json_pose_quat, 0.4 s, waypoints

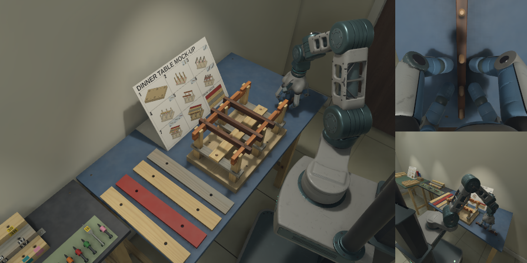R 287 -422 863, 0 0 -100, 54 -84 0, 39, tips 0 -29 157, 29 0 157, 0 29 157, -29 0 157. Base. Camera 162 686 1881, 30 -57 -76, -88 -47 0
{"arm": {"position": [0.287, -0.422, 0.863], "rotation": [0.002, -0.959, -0.282, -0.001], "gripper": 0.039, "thumb": [0.000, -0.029, 0.157], "index": [0.029, 0.000, 0.157], "middle": [0.000, 0.029, 0.157], "ring": [-0.029, 0.000, 0.157]}, "base": [0.000, 0.000, 0.000]}

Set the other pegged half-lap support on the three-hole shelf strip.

{"arm": {"position": [0.287, -0.422, 0.843], "rotation": [0.001, -0.959, -0.283, -0.001]}, "base": [0.000, 0.000, -0.001]}
